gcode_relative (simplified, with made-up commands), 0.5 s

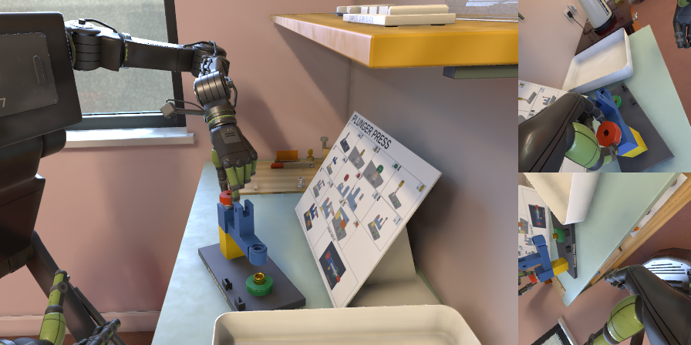R 402 -177 102, -37 91 17, 34 30 -89, 96, tips 15 -12 123, 21 106 124, 4 106 125, -13 107 122, -28 104 102. L 471 143 156, 0 0 -100, -78 62 0, 20, tips 15 -22 124, 15 -72 125, 7 -44 66, -10 -41 58, -21 -40 53. Base. Camera 859 -511 504, -41 83 -37, 90 43 -3

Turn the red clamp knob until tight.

T2 G91 G1 X0.2 Y0.1 Z0.3 A0.4 B0.2 C-41.6 S5.6
T2 M100 (middle) 0.0 -1.1 -2.9
T2 M100 (ring) -0.9 -0.9 -1.0
T2 M100 (little) -0.4 -1.0 -0.9
